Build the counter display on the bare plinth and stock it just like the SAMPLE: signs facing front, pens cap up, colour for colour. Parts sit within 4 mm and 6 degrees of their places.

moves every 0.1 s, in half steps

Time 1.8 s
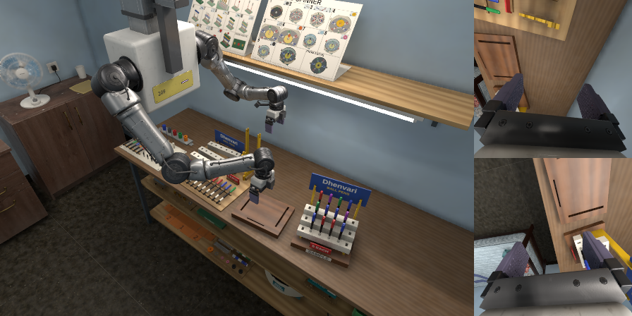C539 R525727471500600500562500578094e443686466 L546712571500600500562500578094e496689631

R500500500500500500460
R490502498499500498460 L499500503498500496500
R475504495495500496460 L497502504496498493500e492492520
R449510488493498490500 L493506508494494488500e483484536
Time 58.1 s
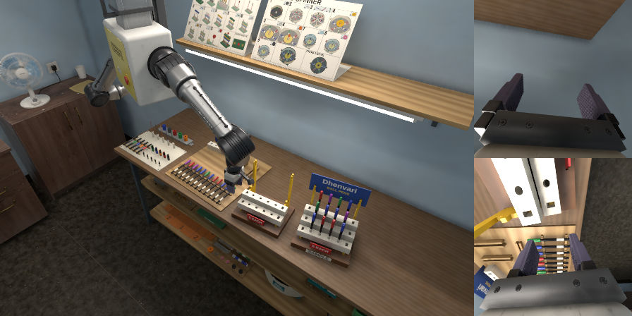C539 R494757512500600500446500416054e499652454 L403718685547570554425500566094e316685611

R413502568501502502500
R425504577
R442506589
R458508601
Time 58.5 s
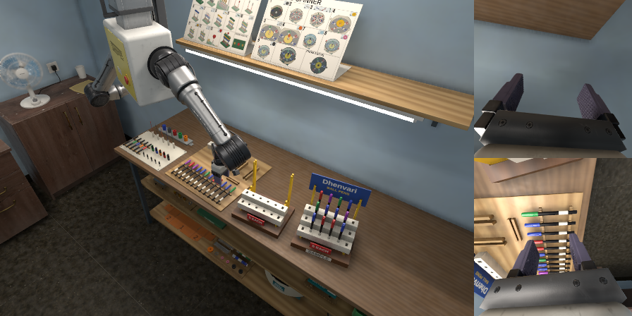C539 R479758529500600500446500416054e496665461 L403718685547570554425500566094e316685611

R476508605500500500512
R491510608
R497510607500502500500
R501510610
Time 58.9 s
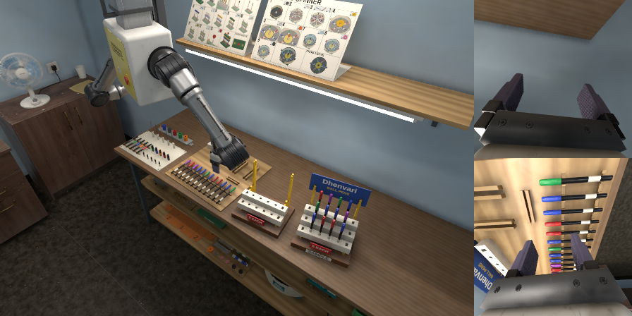C539 R477760552500600500445500417063e496679478 L403718685547570554425500566094e316685610

R501510610
R501510610
R500510608
R500510608
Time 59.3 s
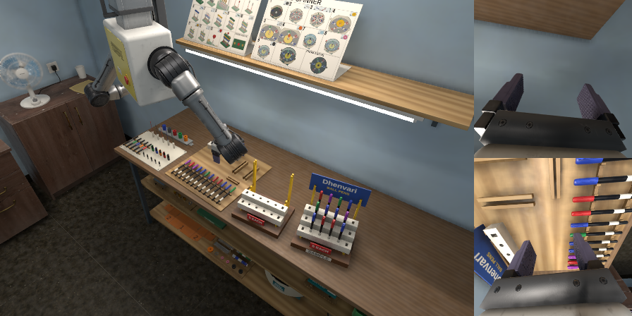C539 R477763575500600500445500417066e495688498 L403718685547570554425500566094e316685610

R501510610
R501510610
R500510608500502500500
R500510608
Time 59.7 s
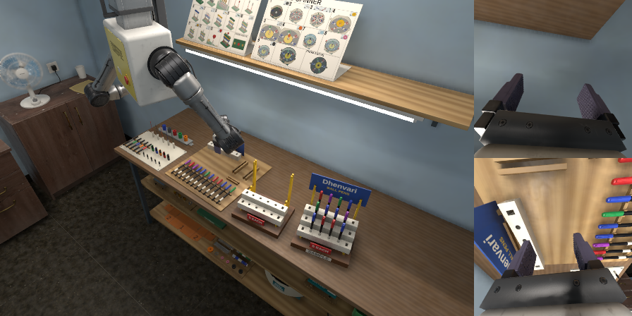C539 R477765599500600500444499417066e491693520 L403718685547570554425500566094e316685610

R500514604
R501522597
R500528570
R501532536
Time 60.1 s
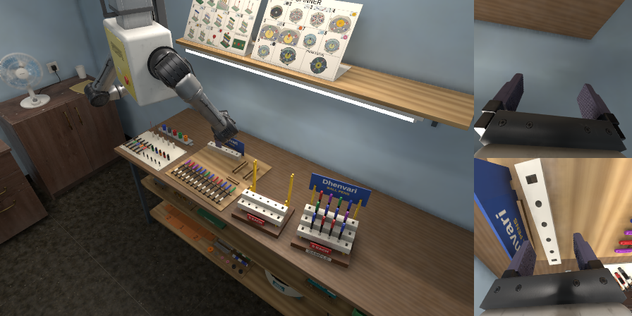C539 R477770617499600500444499417066e486693540 L403718685547570554425500566094e316685610

R500528509
R500516500
R500506500
hold
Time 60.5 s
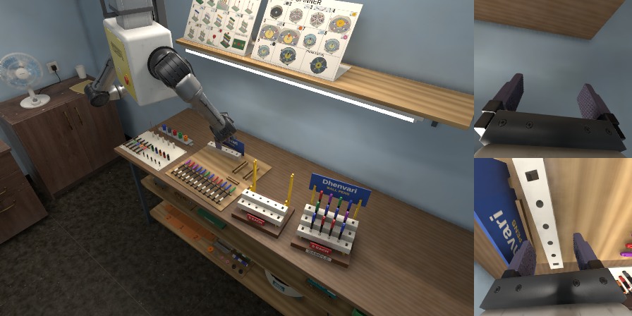C539 R477773617500600500444500417066e483694543 L403718685547570554425500566094e316685611

hold
hold
hold
R491520505
R482538509
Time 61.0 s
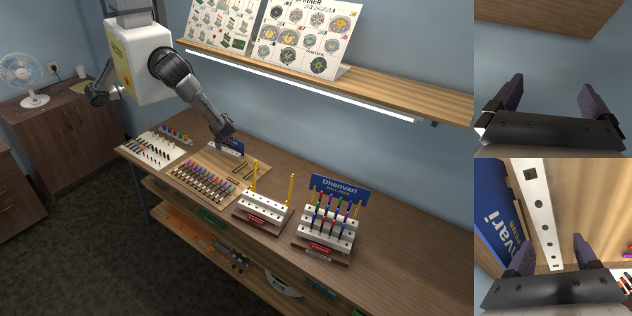C539 R476776617500600500444500417066e482694544 L403718685547570554425500566094e316685611

R482544509
R496538505
R502528499
R500518500500500500461
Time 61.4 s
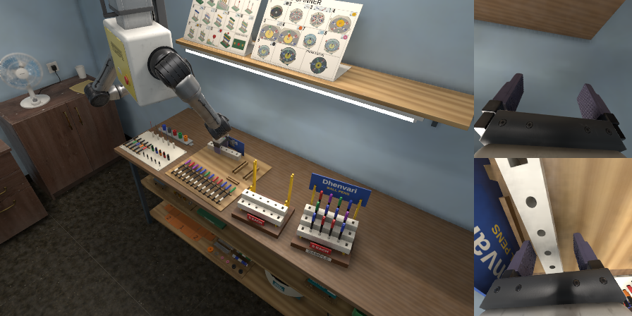C539 R474783618500600500444500417066e477695548 L403718685547570554425500566094e316685611

R500512500
R500506500
R500502500
hold
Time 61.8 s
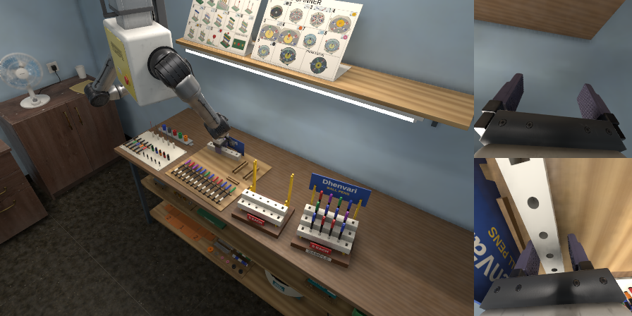C539 R475784619500600500444500417045e476695549 L403718685547570554425500566094e316685611

hold
hold
hold
hold
R499482498
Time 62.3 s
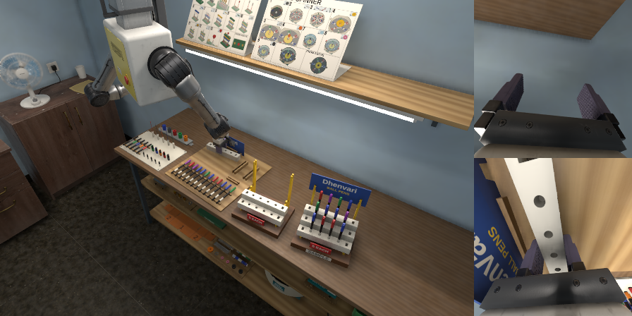C539 R474784619500600500444500417036e476695549 L403718685547570554425500566094e316685611

R498462496
R501434488e544494459
R500418473
R498426440
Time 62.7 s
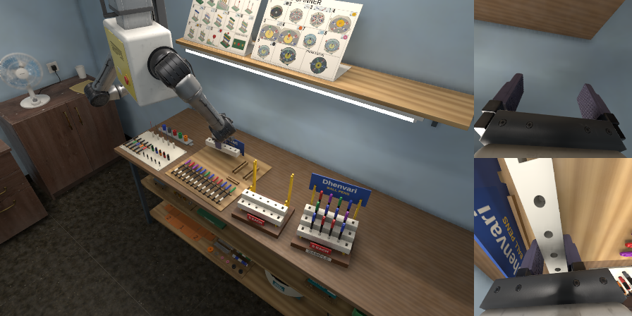C539 R474772616500600500444500417036e484694541 L403718685547570554425500566094e316685611

R496448410
R495466390
R494472388500498500500
R494474388
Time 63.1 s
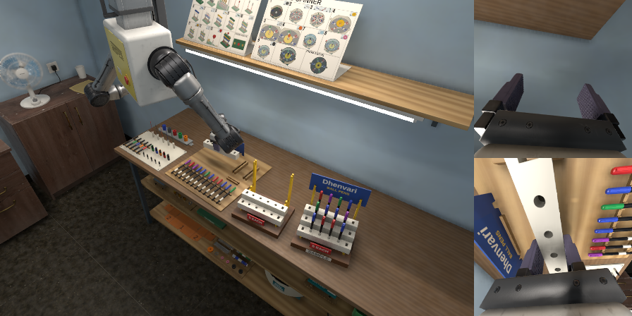C539 R473763595500600500445500417036e491693519 L403718685547570554425500566094e316685611

R492476389
R492476389
R492474389
R494474388
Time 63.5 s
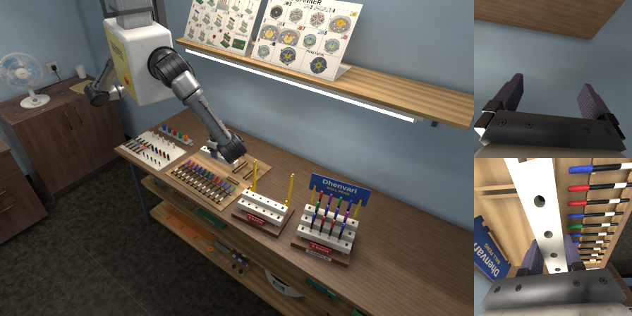C539 R471758571500600500445500417036e494688496 L403718685547570554425500566094e316685611

R494474388500498500500
R495474390
R495474390
R499476390
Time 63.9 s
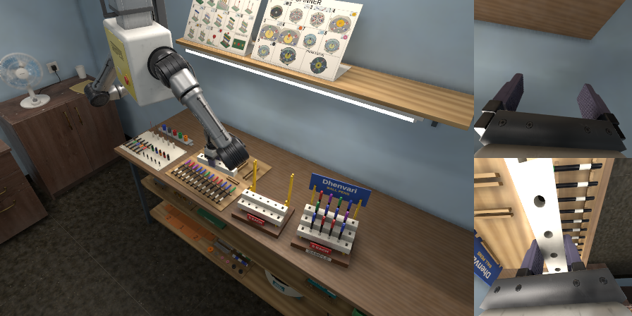C539 R470752548500600501446500416036e495678475 L403718685547570554425500566094e316685611

R509478392
R536484400
R562490411498498501500
R583496425
